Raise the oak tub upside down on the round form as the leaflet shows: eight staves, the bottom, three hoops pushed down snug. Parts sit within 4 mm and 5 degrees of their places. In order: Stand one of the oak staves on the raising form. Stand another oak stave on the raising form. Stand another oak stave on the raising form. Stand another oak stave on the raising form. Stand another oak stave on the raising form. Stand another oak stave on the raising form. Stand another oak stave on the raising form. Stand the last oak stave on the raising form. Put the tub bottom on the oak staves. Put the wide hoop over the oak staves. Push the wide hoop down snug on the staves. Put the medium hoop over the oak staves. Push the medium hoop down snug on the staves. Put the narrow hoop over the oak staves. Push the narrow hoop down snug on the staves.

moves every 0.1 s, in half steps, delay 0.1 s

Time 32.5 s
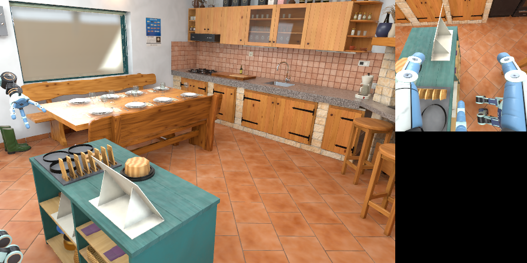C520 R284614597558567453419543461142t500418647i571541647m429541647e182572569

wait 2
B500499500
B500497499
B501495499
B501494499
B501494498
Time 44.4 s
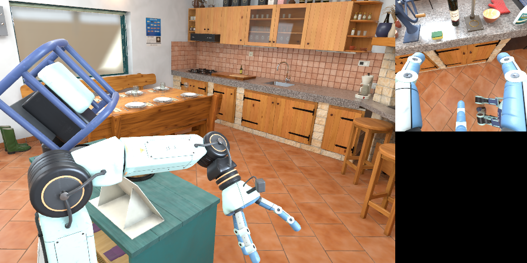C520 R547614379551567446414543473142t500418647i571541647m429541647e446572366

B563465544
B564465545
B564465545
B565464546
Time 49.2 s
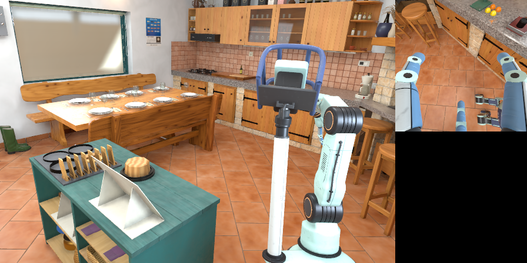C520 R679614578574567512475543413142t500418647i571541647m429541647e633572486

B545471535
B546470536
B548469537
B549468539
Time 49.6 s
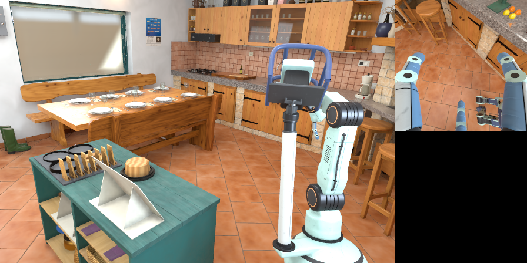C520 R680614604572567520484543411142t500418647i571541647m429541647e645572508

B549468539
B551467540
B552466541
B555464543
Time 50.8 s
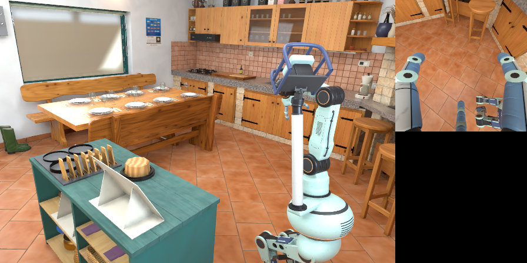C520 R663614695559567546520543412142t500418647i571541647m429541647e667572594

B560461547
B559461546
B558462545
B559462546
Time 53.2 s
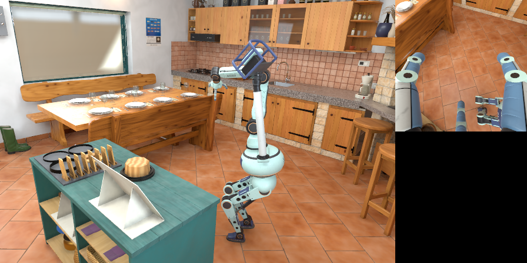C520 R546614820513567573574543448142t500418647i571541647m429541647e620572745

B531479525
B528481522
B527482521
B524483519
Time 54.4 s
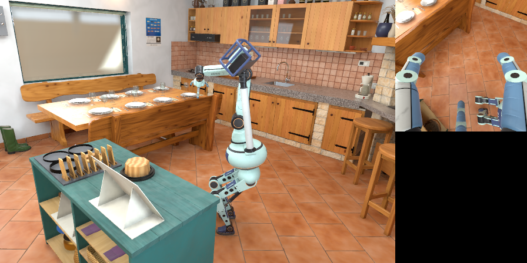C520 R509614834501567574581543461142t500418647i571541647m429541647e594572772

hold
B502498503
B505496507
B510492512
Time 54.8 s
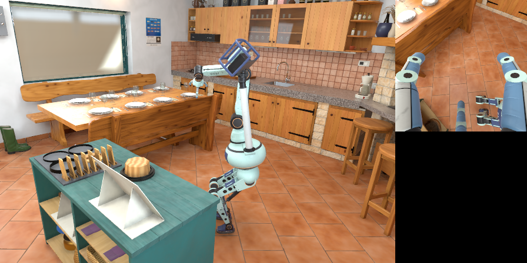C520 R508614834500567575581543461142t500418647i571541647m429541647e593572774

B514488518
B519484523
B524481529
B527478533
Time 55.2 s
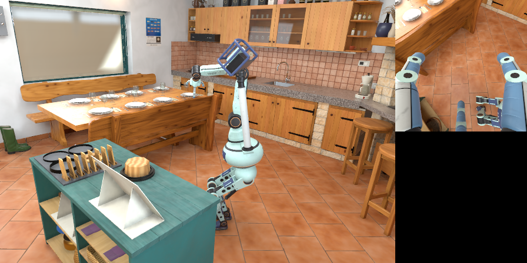C520 R498614836495567574584543466142t500418647i571541647m429541647e585572781

B531476538
B534473542
B537471546
B540469549
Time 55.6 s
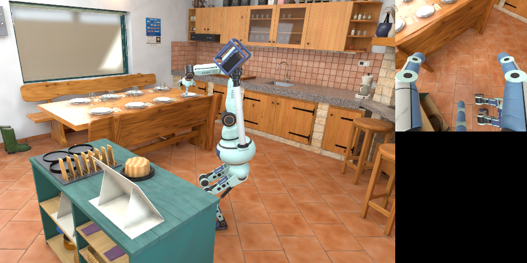C520 R477614838486567573587543477142t500418647i571541647m429541647e570572794

B543467552
B545466555
B545466555
B546465556
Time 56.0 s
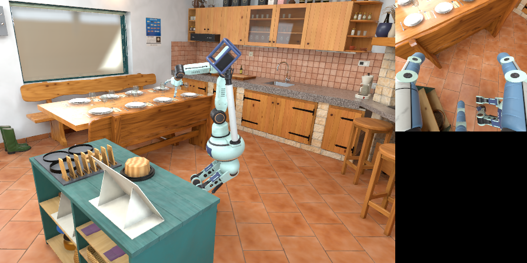C520 R450614836475567570590543491142t500418647i571541647m429541647e549572808

B547464557
B547464557
B546465556
B544466554
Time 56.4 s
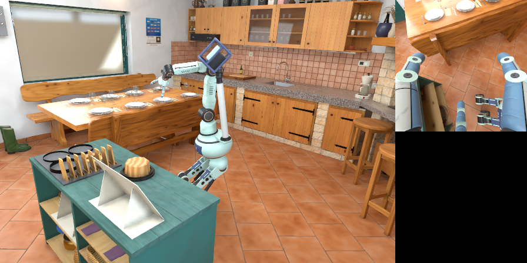C520 R421614829463567565590543507142t500418647i571541647m429541647e523572818

B542468552
B541469550
B538470547
B535472543
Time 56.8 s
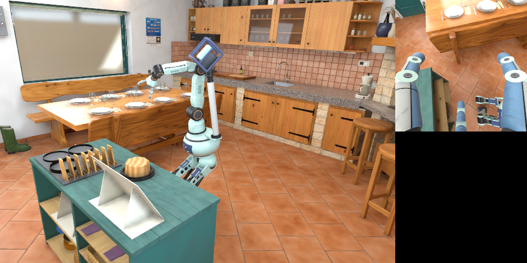C520 R397614818453567558588543521142t500418647i571541647m429541647e500572824

B532475539
B528478534
B524481530
B520484525
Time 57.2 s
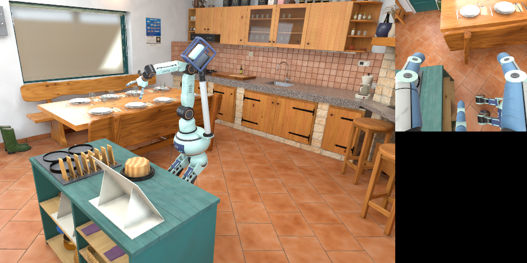C520 R382614808448567553585543530142t500418647i571541647m429541647e486572825

B516487520
B510491514
B506495508
hold
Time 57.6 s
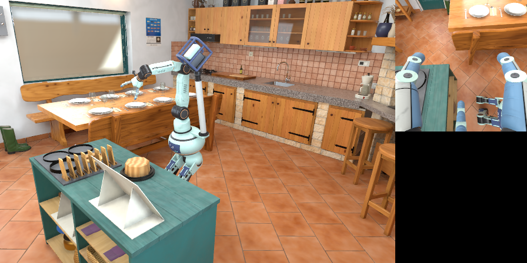C520 R373614802444567549583543536142t500418647i571541647m429541647e476572825

hold
hold
hold
hold
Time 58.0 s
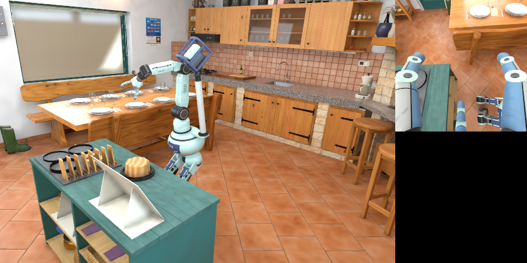C520 R373614802444567549583543536142t500418647i571541647m429541647e476572825

hold
hold
R500498500
R500490500e500492500
R500478500e500478500
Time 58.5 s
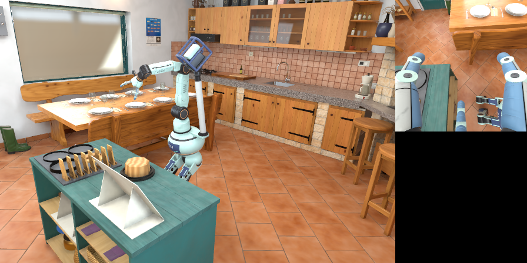C520 R373613802444567549583543536142t500418647i571541647m429541647e476571825

R500466500e500466500
R500456500e500462500
R500448500e500462500
R500452500e500462500
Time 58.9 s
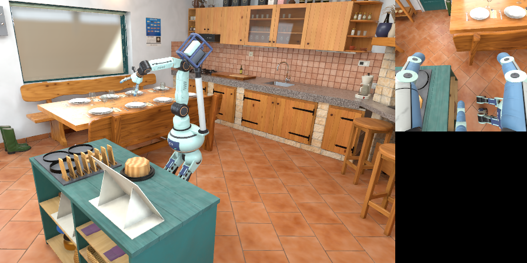C520 R373603802444567549583543536142t500418647i571541647m429541647e476563826

R500460500e500462500
R498460500e500460500
R498460498e500460500
R500460498e500460500
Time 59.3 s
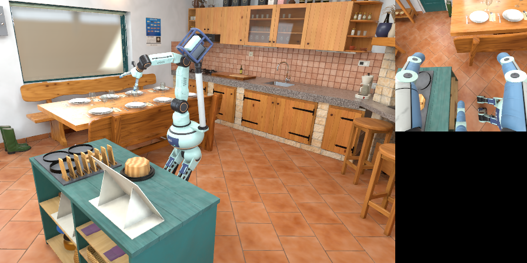C520 R373594802444567549583543536142t500418647i571541647m429541647e476555825

R500460500e500458502
R500460500e502456502
R500458500e502456502
R498462498e500458502
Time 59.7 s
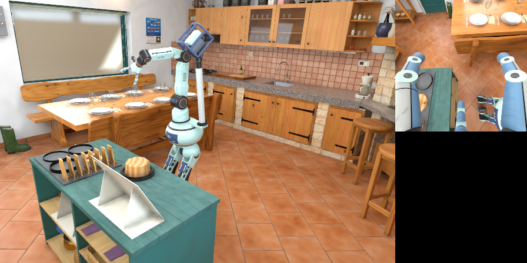C520 R373586802444567549583543536142t500418647i571541647m429541647e476548826

R500466500e500458500
R500476500e500458502
R500488500e500470502
hold
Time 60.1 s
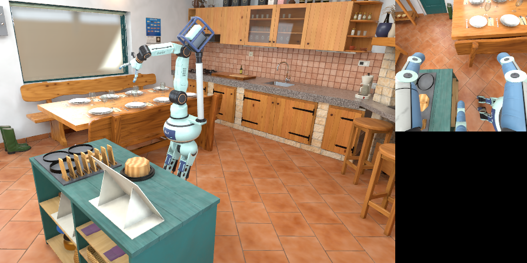C520 R373580801444567549583543536142t500418647i571541647m429541647e475537826

hold
hold
hold
hold
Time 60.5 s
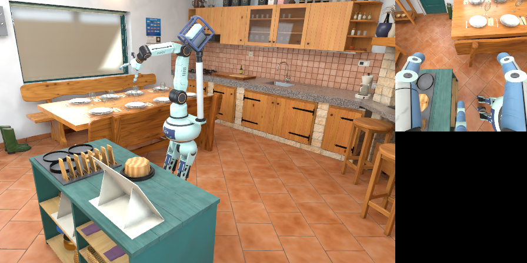C520 R373580802444567549583543536142t500418647i571541647m429541647e475537826

R500520482498492496500t500512500i490494500m510494500
R508540466494484492500
R513550456492480490500t500511500i491495500m509495500
R511556452492480490500t500507499i491495499m509495499
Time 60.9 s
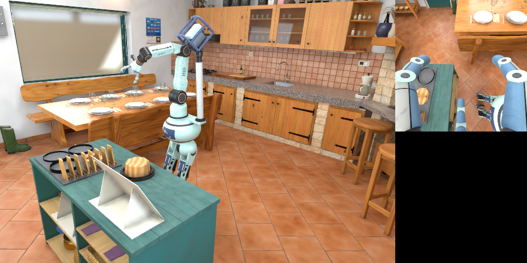C520 R374588795443571541581540543124t500430647i561535647m439535647e475537826

R511564444490478488500t500506500i491495500m509495500
R511570438490476486500t500505500i491495500m509495500
R513574434488476484500t500506500i490494500m510494500
R515582430488478482500t500507500i490494500m510494500
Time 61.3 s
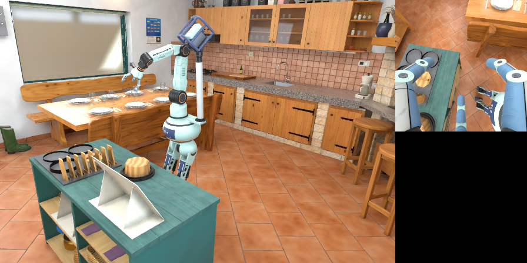C520 R376601783444578529577536552106t500436647i552530647m448530647e473537826

R515584428488478482500t500508500i490494500m510494500
R513588424486478482500t500508500i490494500m510494500
R513588422486480482500t500508500i490494500m510494500
R515590422486482482500t500508500i489494500m511494500
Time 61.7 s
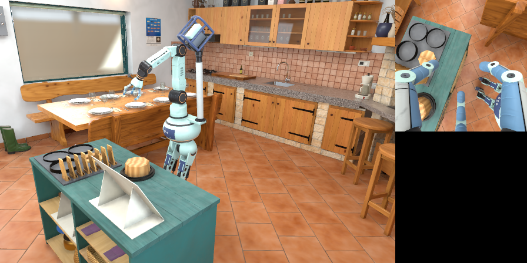C520 R380623764453587512572530563078t500447647i538522647m462522647e464536817

R515590422486484482500t500508500i489494500m511494500
R513590420486486482500t500511500i489494500m511494500
R513590420486488482500t500512500i489494500m511494500
R513590422486490484500t500512500i495497500m505497500
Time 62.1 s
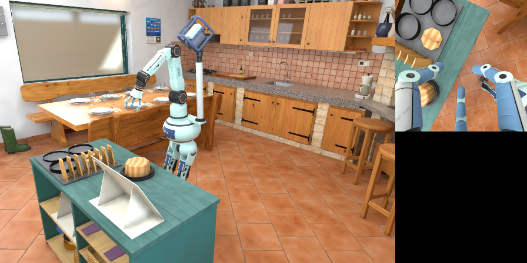C520 R384643747464593500569526567051t500459647i526515647m474515647e453539804

R513588424486490486500t500512500i495497500m505497500
R513582428486492488500t500513500
R513578432486494490500t500503499i494496498m506496498
R511576434486496490500t500510496i484491493m516491493
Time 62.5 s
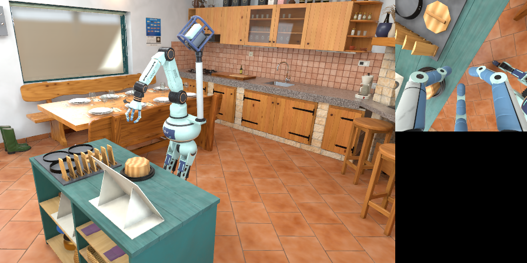C520 R387662730474596489567526569034t500473647i521512647m479512647e443544790

R509568440488496492500t500504499i495497498m505497498
R509562446488496494500t500512497i490494495m510494495
R509556452490498496500t500499502i508505503m492505503
R506546460492498498500
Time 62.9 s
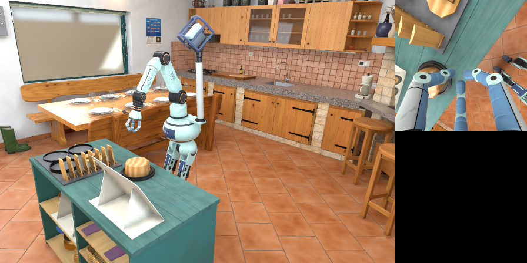C520 R389674719479596483567527569014t500481644i511506642m489506643e437550780

R504526476i509505504m491505504
hold
R500500500498500500500
hold
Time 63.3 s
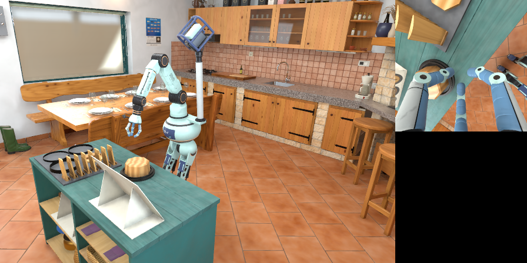C520 R390679715479596480567529569030t500476646i520511646m480511646e434554775

hold
hold
B508499500
B522498500
B537496500
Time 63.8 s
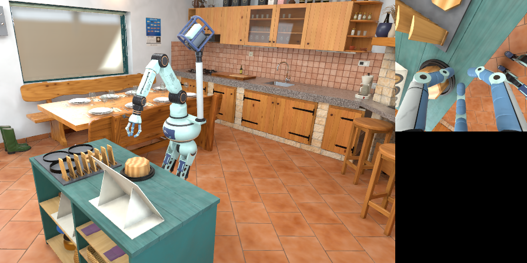C520 R389679714479596479567530568030t500476646i520511646m480511646e431554773

B549495499
B555494499
B557494500
B552495500
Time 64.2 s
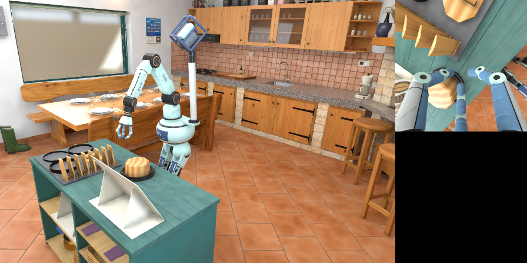C520 R370679700479596479567529568030t500476646i520511646m480511646e413553758

B545495500
B534496500
B520498500
hold
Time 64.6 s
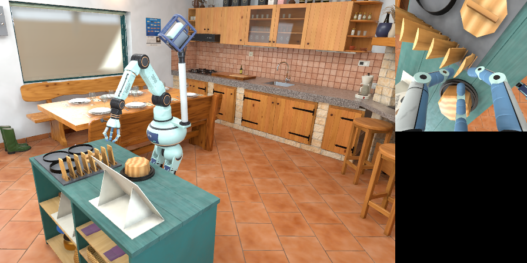C520 R357679688480596480567529568030t500476646i520511646m480511646e402553749

hold
hold
hold
hold
